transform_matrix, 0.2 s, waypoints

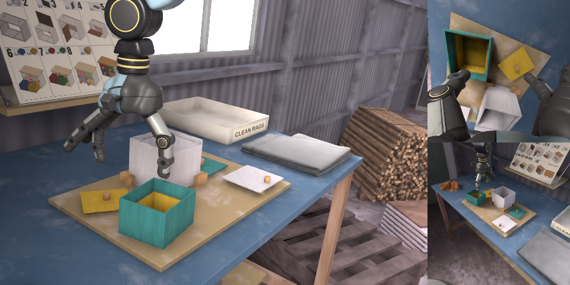R 753 349 935, 0 0 -100, 90 45 0, 117, tips 0 -74 176, 30 124 157, 0 67 178, -30 125 157. Camera 131 775 1246, 65 -69 -33, -70 -70 10
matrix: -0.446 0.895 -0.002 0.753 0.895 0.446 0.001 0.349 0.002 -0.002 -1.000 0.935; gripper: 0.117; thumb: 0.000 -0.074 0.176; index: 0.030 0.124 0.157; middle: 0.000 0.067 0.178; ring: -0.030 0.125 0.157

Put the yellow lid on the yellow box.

matrix: -0.490 0.872 0.003 0.809 0.872 0.490 -0.003 0.363 -0.004 0.001 -1.000 0.875; gripper: 0.089; thumb: 0.000 -0.062 0.176; middle: 0.000 0.048 0.178; ring: -0.030 0.124 0.157
